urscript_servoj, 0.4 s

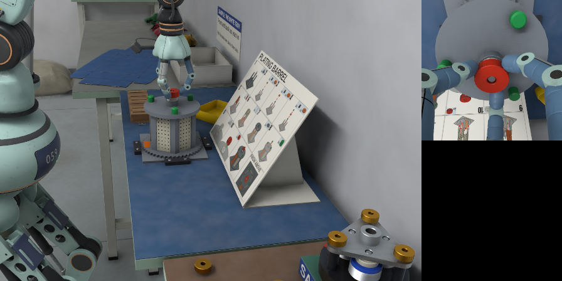R joints -8 8 118 -1 45 -64, 383 57 167, 1 1 -100, 30 95 1, 34, tips 0 -25 147, 25 7 146, -17 17 146. Torso joints 260. Base. Camera 585 -1061 556, -8 90 -43, 99 10 3
servoj([-0.1414, 0.1337, 2.0643, -0.0211, 0.7852, -1.1114])
rq_move(194)
set_thumb([0.000, -0.025, 0.147])
set_index([0.025, 0.007, 0.146])
set_middle([-0.017, 0.017, 0.146])
set_torso([0.260])
set_base([0.000, 0.000, 0.0000])

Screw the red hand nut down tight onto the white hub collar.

servoj([-0.1424, 0.1017, 2.0430, -0.0204, 0.8384, -1.0941])
rq_move(112)
set_thumb([0.000, -0.049, 0.147])
set_index([0.042, 0.023, 0.146])
set_middle([-0.042, 0.024, 0.147])
set_base([0.000, 0.000, -0.0003])
